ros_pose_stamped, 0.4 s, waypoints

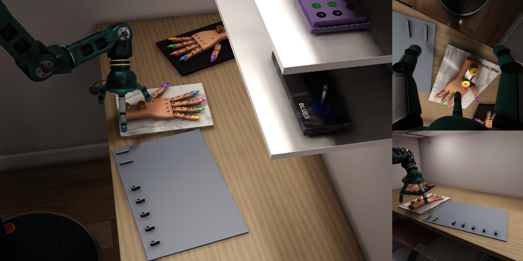R 409 126 96, 0 0 -100, 10 99 0, 148, tips 0 -85 153, 72 42 153, -72 42 153. Base. Camera 401 -1238 1389, 12 69 -72, 99 -16 0
pose: {position: {x: 0.4090, y: 0.1258, z: 0.0959}, orientation: {x: -0.050, y: -0.999, z: -0.001, w: 0.001}}
gripper: {position: 0.1478}
thumb: {thumb_x: 0.0000, thumb_y: -0.0846, thumb_z: 0.1527}
index: {index_x: 0.0724, index_y: 0.0418, index_z: 0.1529}
middle: {middle_x: -0.0725, middle_y: 0.0418, middle_z: 0.1530}
base: {forward: 0.0000, left: 0.0000, turn_left: 0.000}

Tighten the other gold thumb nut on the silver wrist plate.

pose: {position: {x: 0.4071, y: 0.1044, z: 0.1421}, orientation: {x: 0.043, y: -0.999, z: -0.003, w: -0.012}}
gripper: {position: 0.1253}
thumb: {thumb_x: 0.0000, thumb_y: -0.0692, thumb_z: 0.1521}
index: {index_x: 0.0607, index_y: 0.0352, index_z: 0.1522}
middle: {middle_x: -0.0607, middle_y: 0.0352, middle_z: 0.1523}
base: {forward: -0.0003, left: 0.0000, turn_left: 0.000}
